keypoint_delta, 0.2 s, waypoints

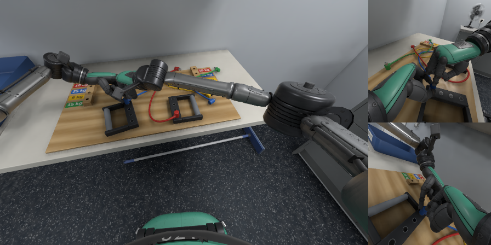R -217 364 409, -32 94 15, -70 -34 63, 0, tips 21 44 81, 18 48 125, 6 43 75, -10 40 66, -22 39 60. L -231 376 415, 56 72 -41, -60 2 -80, 5, tips 15 -32 125, 16 -60 126, 7 -45 63, -10 -43 56, -22 -42 51. Base. Camera 436, 1 79 61, 100 -1 0

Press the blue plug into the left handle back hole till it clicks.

R501509499500501500500501500t500500500i499500500m500500500r500499501l500500500 L500503500503501505497501496t501485496i502516494m500500500r500500500l500500500 B500500500
